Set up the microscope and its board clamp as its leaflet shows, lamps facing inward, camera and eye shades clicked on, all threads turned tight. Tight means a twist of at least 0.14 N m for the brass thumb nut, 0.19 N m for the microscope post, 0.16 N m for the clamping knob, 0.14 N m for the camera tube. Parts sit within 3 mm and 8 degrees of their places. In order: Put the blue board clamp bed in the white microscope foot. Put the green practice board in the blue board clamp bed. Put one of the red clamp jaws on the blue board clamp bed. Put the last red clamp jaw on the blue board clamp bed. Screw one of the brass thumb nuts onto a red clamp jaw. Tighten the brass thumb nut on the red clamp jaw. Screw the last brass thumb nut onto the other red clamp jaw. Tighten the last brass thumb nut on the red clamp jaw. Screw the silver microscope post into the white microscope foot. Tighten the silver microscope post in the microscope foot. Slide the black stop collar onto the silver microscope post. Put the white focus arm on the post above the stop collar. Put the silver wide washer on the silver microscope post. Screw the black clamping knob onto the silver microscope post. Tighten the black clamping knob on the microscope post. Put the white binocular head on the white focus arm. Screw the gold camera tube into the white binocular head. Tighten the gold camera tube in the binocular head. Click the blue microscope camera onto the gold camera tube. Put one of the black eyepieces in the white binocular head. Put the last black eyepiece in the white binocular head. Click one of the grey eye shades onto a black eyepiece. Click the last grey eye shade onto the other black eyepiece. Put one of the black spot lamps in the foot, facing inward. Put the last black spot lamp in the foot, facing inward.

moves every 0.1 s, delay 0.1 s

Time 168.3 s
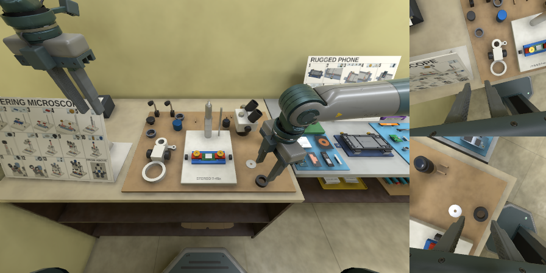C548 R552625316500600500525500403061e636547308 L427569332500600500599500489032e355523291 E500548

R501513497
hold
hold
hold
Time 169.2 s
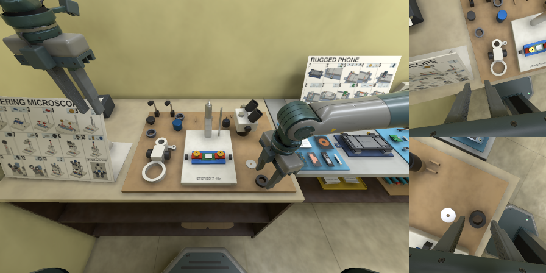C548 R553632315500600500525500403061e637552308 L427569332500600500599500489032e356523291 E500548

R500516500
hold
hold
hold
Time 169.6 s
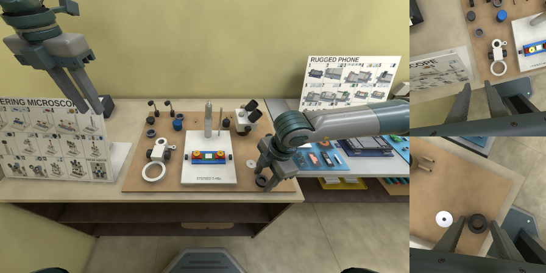C548 R553637315500600500526500403061e636555308 L427569332500600500599500489032e356523291 E500548

hold
R500500499500500500472
hold
hold
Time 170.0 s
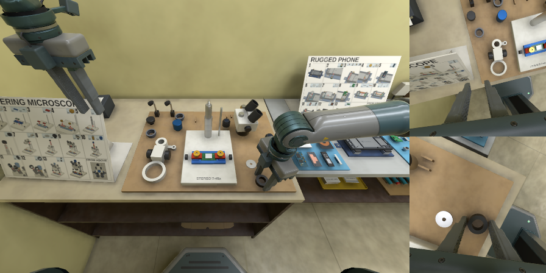C548 R553637315500600500526500403041e636555308 L427569332500600500599500489032e356523291 E500548

R500497499
R500487500500499500500
R499474501500498500500e500482500
R494458506500495500490e496470504
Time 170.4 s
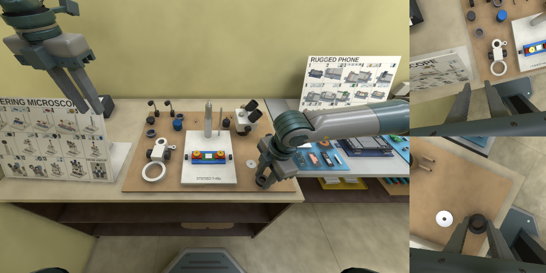C548 R553633315500600500527500404040e636553308 L427569332500600500599500489032e356523291 E500548

R488447512500493500500e491464508
R482440518500491500500e484460512
R479438522500490500500
R477437524500490500500
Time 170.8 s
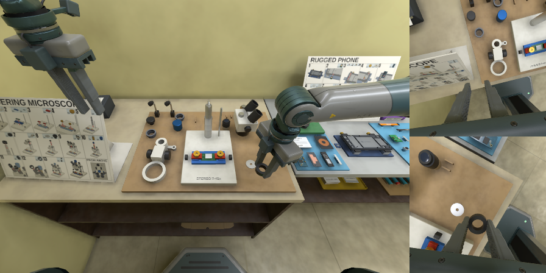C548 R548618320499600500534500406040e633542311 L427569332500600500599500489032e356523291 E500548

R476437524500489500500
R476437524500489500500
R475438525500489500500
R473441528500490500500e470466513
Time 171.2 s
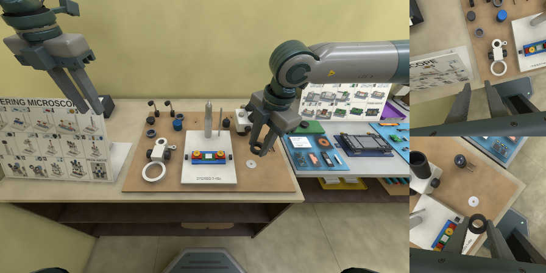C548 R540596329500600500546500411040e625531315 L427569332500600500599500489032e356523291 E500548

R469445532500490500500
R465454538501490500500
R460463542501489500500
R457476547501489500500
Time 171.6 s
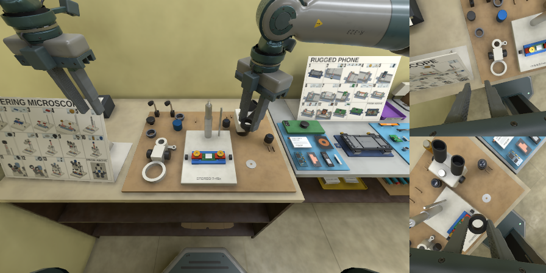C548 R531583340500600499555499416040e613522320 L427569332500600500599500489032e356523291 E500548

R454485549501490500500
R453494551501490500500
R453500550501490500500
R456507547502490500500
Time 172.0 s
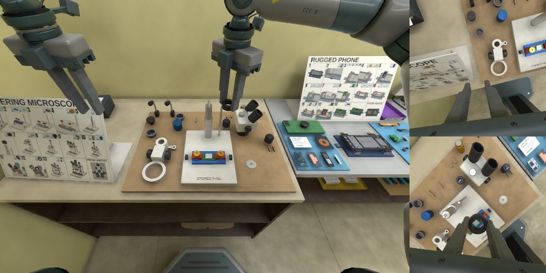C548 R516579355500600499564499423040e596521328 L427569332500600500599500489032e356523290 E500548

R462514541502491500500
R473520530
R483523519501496501500
R493519509501498501500
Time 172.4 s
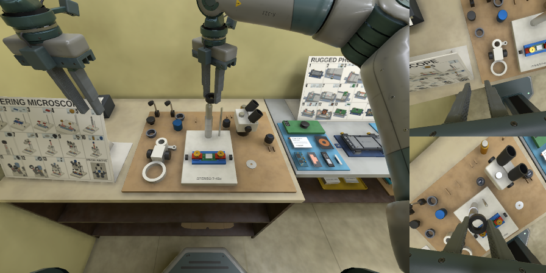C548 R506584366501600499570499428040e584525333 L427569332500600500599500489032e356523290 E500548

R498511504
hold
hold
hold
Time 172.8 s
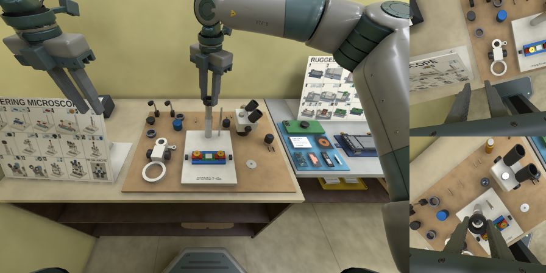C548 R505587368500600500570500429040e583527333 L427569332500600500599500489032e356523290 E500548

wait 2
R501500499
R501502499
R501504499
R501506499
